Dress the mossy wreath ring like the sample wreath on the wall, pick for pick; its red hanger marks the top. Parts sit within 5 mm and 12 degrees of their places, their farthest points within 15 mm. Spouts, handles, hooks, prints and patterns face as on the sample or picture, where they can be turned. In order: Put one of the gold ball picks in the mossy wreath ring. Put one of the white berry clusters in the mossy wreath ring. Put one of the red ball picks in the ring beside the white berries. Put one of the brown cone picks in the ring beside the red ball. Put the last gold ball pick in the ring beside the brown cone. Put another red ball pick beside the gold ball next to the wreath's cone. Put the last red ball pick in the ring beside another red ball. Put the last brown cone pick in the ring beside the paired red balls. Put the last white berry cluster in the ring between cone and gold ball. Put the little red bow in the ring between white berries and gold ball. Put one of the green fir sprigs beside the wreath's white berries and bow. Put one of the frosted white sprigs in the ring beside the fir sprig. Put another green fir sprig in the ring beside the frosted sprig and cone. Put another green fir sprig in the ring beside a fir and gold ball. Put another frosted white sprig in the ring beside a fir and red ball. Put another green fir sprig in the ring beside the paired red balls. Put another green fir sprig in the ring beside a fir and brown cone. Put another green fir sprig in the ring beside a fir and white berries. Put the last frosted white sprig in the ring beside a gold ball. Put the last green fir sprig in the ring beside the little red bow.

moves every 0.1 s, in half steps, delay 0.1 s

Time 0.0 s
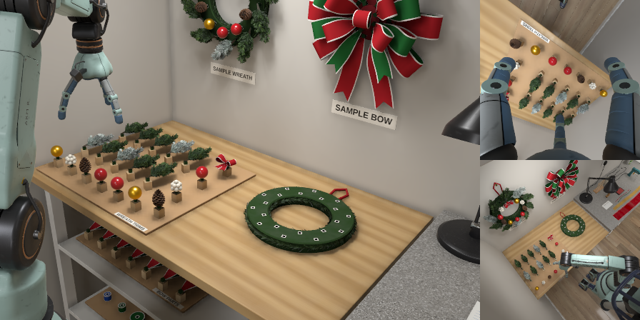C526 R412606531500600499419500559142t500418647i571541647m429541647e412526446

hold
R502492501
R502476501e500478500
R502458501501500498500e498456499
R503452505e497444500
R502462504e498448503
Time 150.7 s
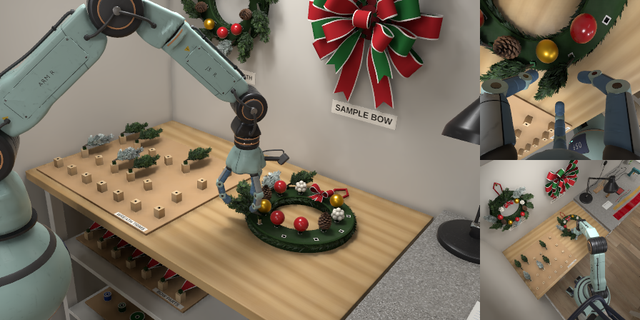C526 R506652508500600501450501413072t500453646i537521646m463521646e439535487

R515490494t500512500
R520496491t500512500i490495500m510494500
R523500487t500512500i489494500m510494500
R524500489t500512500i489494500m510494500
R521502489t500512500i489494500m511494500
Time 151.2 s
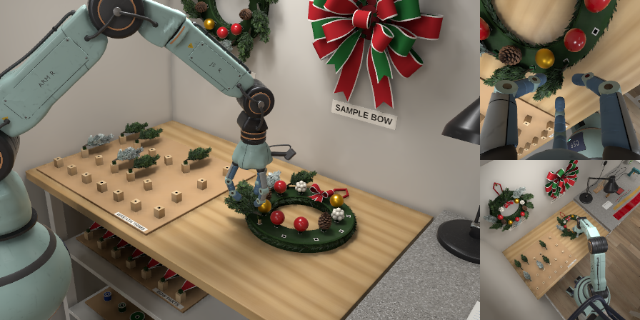C526 R510649506499600500450500413042t500469647i525514647m476514647e441537486

R516504492t500512500i489494500m511494500
R511506496t500505500i495497500m505497500
R507508498t500505500i495497500m505497500
R504510498t500505500i495497500m505497500
R501512498
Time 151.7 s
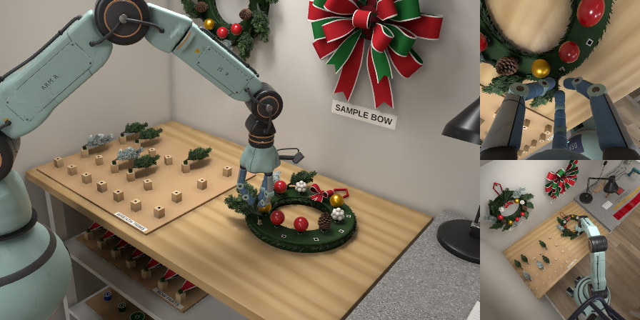C526 R514650504499600500450500413015t500483647i513507647m487507647e444539486

R500514500t500505500i495497500m505497500
R500518500t500505500i495497500m505497500
R500524500t500505500m505498500
R501528498t500505500
R501528498500500500500t500506499i497499500
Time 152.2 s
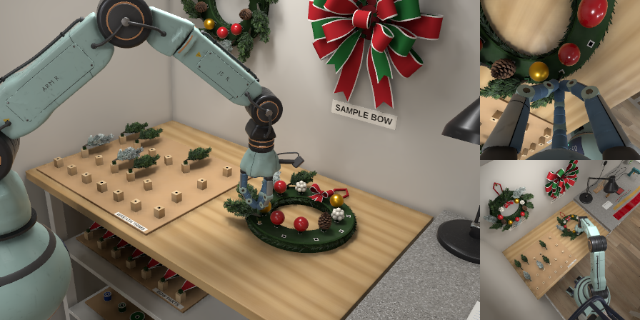C526 R514653504500600500450500413000t500490647i506503647m493503647e445541486

R502528501t500512494i485492491m516492490
R500524500t500522485i472484477m528484477
Rt500530478i464480465m536479465
Rt500528479
hold
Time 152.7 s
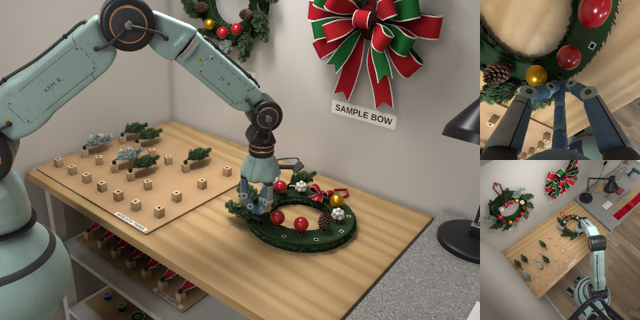C526 R515656503500600500450500413000t500493646i505502646m495502646e446542486

Ri465481467
hold
R499504502
R499492502
R498476503500498500500
R491464508500494500500
R467466525500478500500
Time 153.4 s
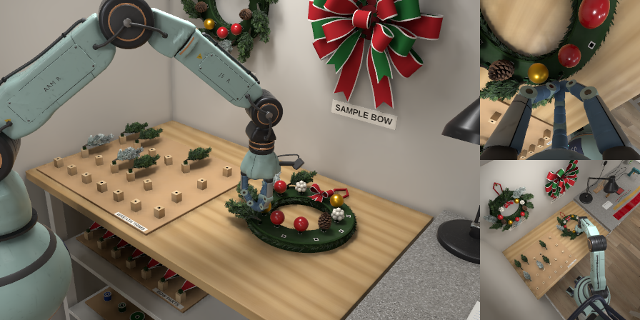C526 R514653504500600500451500413000t500494646i505502646m495502647e445541486

R443476547500456500500t500527480i466481467m534481467
R420488566500436500500t500513490i480489482m521488482
R404496577500420500500t500483500i511506498m490506498
R401500580500410500500t500463500i533519500m467519500
R404500577499406502500i532519502
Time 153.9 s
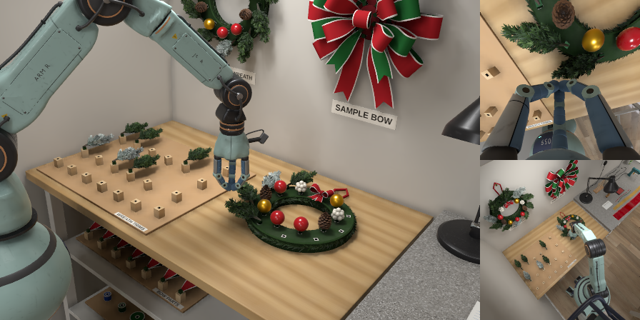C526 R494648520501600500505500400003t500488645i507503644m493503644e433531491

R409500573500406503500t500472501i529517502m470517502
R413500571502406501500t500488500
R415502568502406501500t500495500m493504500
R415500568502406501500
R420500566502406501500
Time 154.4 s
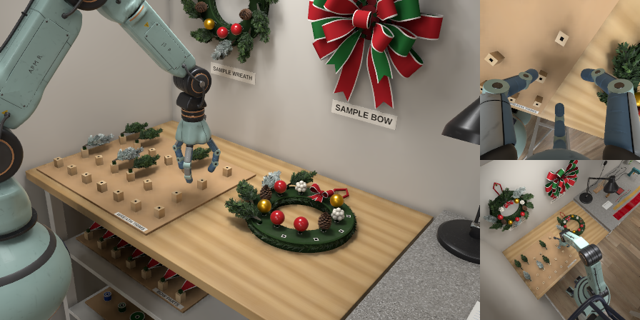C526 R469649540500600500582500443077t500453647i541522647m459523647e420526499

R421500565502406501500i500501500m501501500
R420502566502404501500
R421500565501404498500
R421500565501404498500t500501500
R421500565502404501500
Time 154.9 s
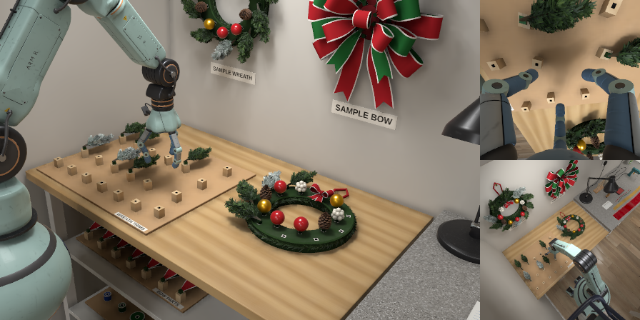C526 R447648558500600501595500530078t500453646i541523647m460524647e410524506

R420500566502404501500
R421500565503406500500
R418500565501406498500
R415500568501404498500
R413500571503404500500
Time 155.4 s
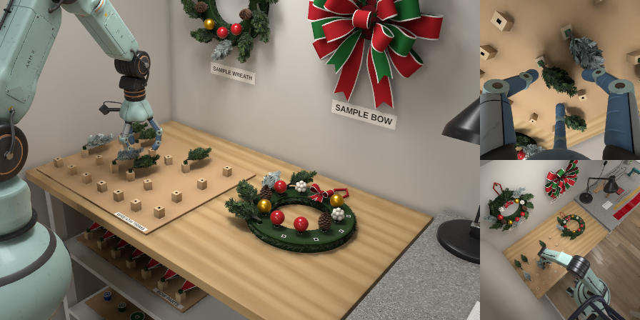C526 R425648576499600501534499594077t500454646i541523647m460524647e401526514

R410500572503404500500
R408500575501404498500
R405500578501406498500
R402500578503410500500
R405502575504420498500
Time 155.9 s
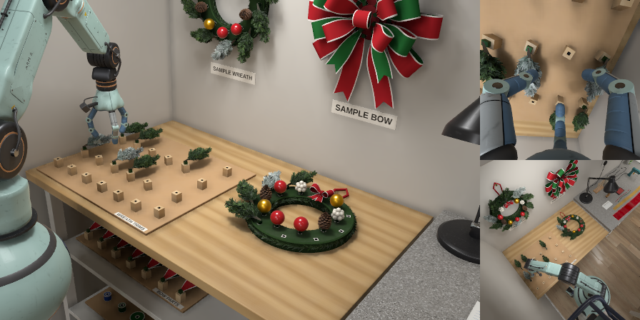C526 R399648597499600502446498584077t500454646i541523647m460524647e391532526

R419504564504436498500
R442506548503454500500
R468506528502474501500
R487504510
R498502503500500500500
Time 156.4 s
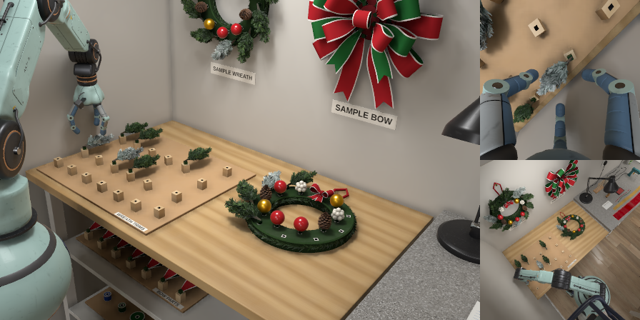C526 R383650610498600503414497552077t500454646i541523647m460524647e382539534

R500502500500500500500
hold
hold
hold
R503512500
R503524500t500505500i496497500m504497500
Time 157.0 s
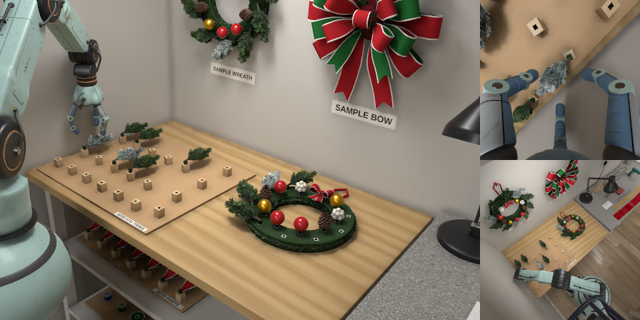C526 R382650610498600503414497552077t500454646i541523647m460524647e382540535

R501530498500498500500
R501530498t500505500i496498500m504497500
R500524500t500505500i496498500m505497500
R500518500t500505500i496498500m505497500
R500510500t500505500i496498500m505497500
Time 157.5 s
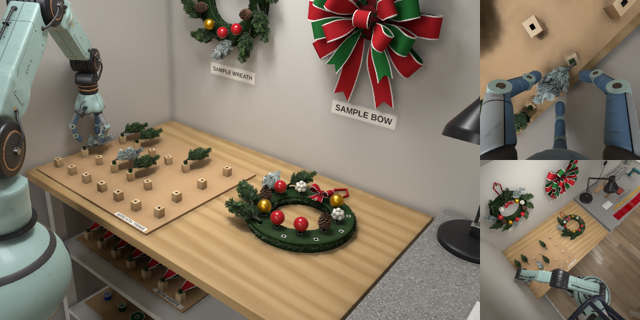C526 R383657610498600503414497551067t500459647i537521647m464521647e383543537

Rt500499500i496497500m500499500
R498504499t500507498i492495498m509493497
Rt500515496i483489494m519488493
Rt500522493i476486490m526484489
Ri479486492m523484491
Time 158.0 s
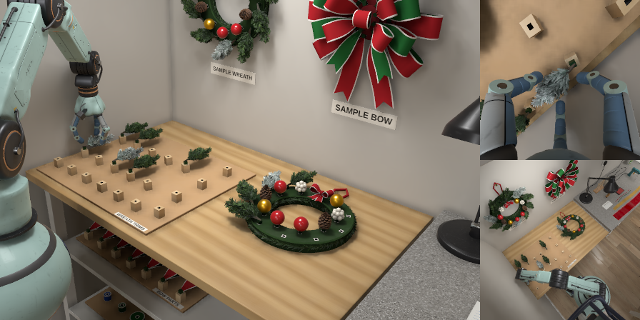C526 R383659610498600503414497551060t500461646i531519646m468520646e382543538

Rt500523493i486486494m515483493
R502500501t500522493i493485496m508482495
Ri494484496m507481495
hold
R500490500i495483496m507480495
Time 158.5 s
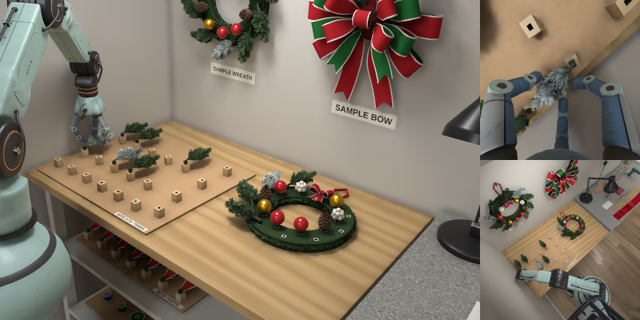C526 R383659609498600503414497551050t500460646i522518644m477520644e382543538

R503472500
R505450497500502500500i496484496m506480495
R510430490500506500500i497484496m505480494
R527424475500516500500
R553426453499532502500i499484497m504480495
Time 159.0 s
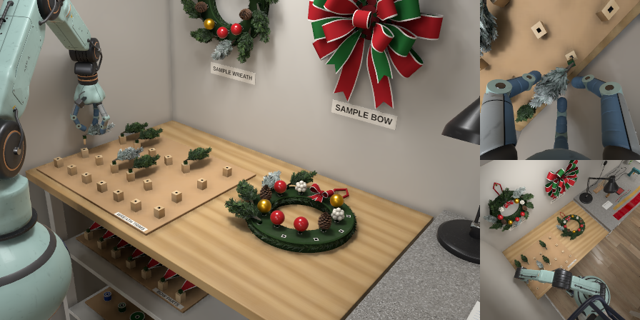C526 R384646608498600503416497554050t500458646i523516644m477518644e383538533

R573440433498548503500
R588458421498562503500t500525493i500485497m502480495
R590476418498570503500
R591486417498574503500i501484497m502481496
R595494415496580502500
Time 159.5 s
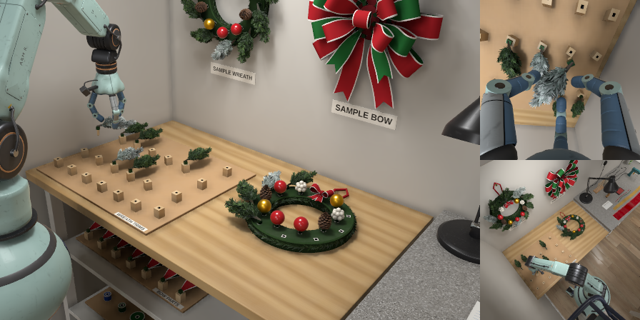C526 R406634588497600504456496590050t500457647i523515644m476517644e390524516

R595498415496586502500
R595500415496588502500
R595500415498590503500
R593500418498592503500
R591500417496592502500
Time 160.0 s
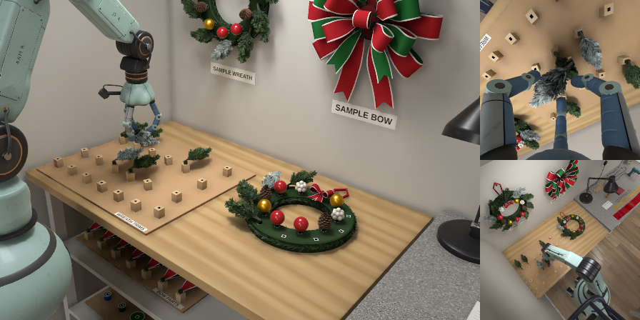C526 R432633565497600504538498593050t500457647i523515644m477516644e399519503

R591500417496592502500
R594500416496594502500
R592502419496594502500
R593502418496594502500
R593500415496594502500
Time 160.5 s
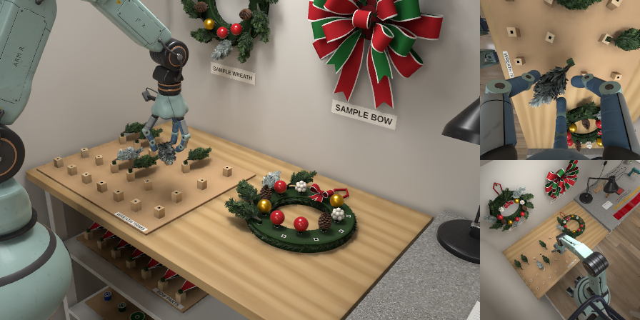C526 R458633542497600503596502528050t500457647i523515644m477516644e407518494

R591500417496592502500
R594500416496590502500
R594500416496588502500
R594500416496586502500
R594504416496582502500
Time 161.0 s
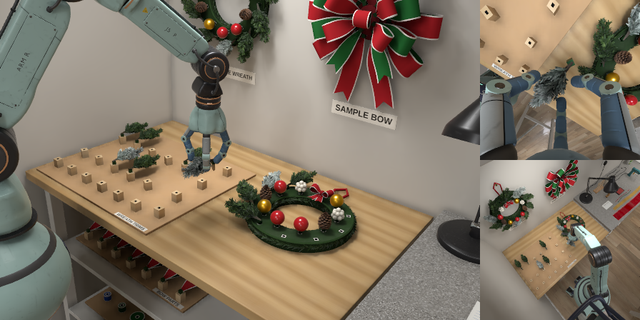C526 R484633519496600503583505444050t500457647i524515644m477516644e419521488

R597510416496580502500
R593516418497572500500
R588530421497564500500
R583548428496556499500
R565560444496542499500
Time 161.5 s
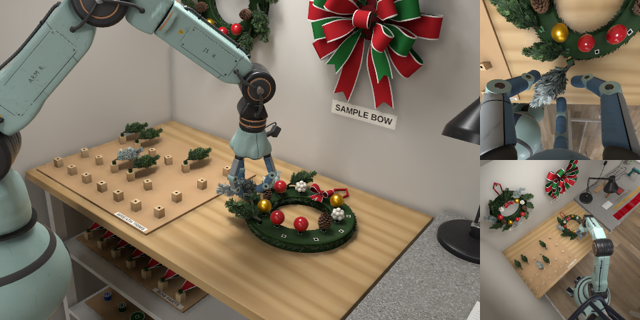C526 R509639496495600503527504404050t500457647i524515644m477516644e436530481

R539564467498524499500
R517554488498510499500
R504528498t500527492i501486498m502482496
R499510502
hold
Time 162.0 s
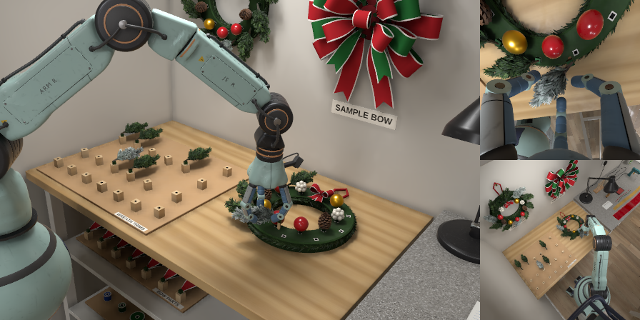C526 R516651489496600502510503401050t500457647i524515644m477516644e447540478

hold
hold
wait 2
R504500498
R511502496
R514504496
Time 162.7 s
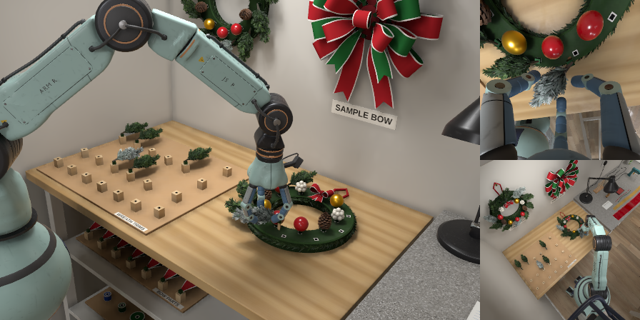C526 R517651489496600502511503401051t500457647i524515644m477517645e447540478

R514506496
R511508496
R505510497
R502512497
R500514497502500501500
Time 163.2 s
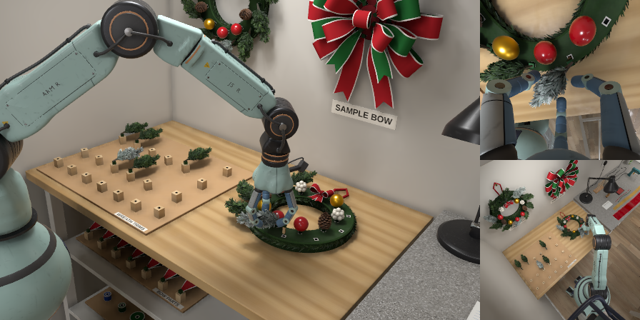C526 R520653488496600502511503401051t500457647i524515644m477517645e449543478

R500514497502500504500
R501512498499500507500
R502510501500500510500
R502510501501500508500
hold
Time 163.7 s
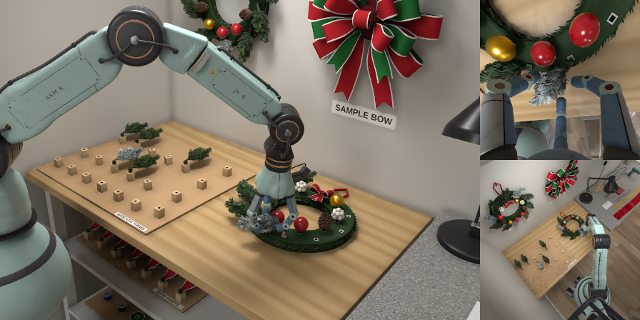C526 R520656488491600503511504401050t500457647i523515644m476516645e452547477

R500506500
hold
hold
R499504502498500499500t500514497i499495499m503493498
R498502503497500498500t500499500i499500500m501500500
R495496503498500496500t500498500i502501500m498501500
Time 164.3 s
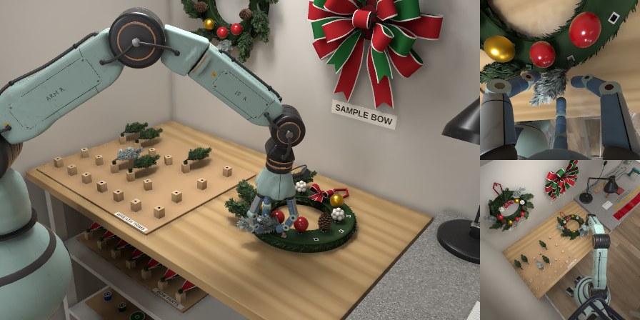C526 R520657488491600503511504401051t500457647i523515644m476517645e452547477

R495492503498500493500t500496500i504501500m496501500
R495482503499500492500t500495500i512504501m488505501
R496474502499500492500i514505502m486505501
R499472502498500493500t500499500i513505502m490504501
R503474502497500495500t500507500i497497502m505495501
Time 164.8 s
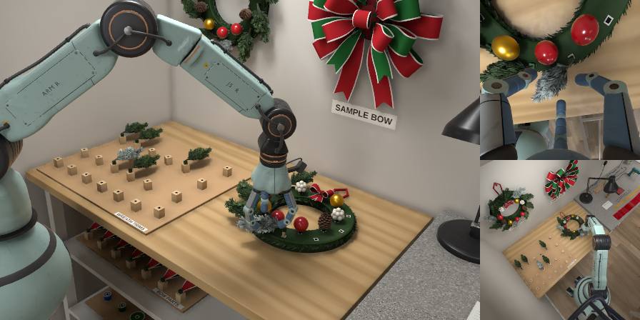C526 R519653488498600501511501401068t500451647i532519645m467521646e448542478

R512482501t500512500i491494501m509493501
R518490504t500512500i490494500m510493500
R522496502t500512500i489494500m511494500
R523498503t500512500i489494500m511494500
R525502504t500512500i489494500m511494500
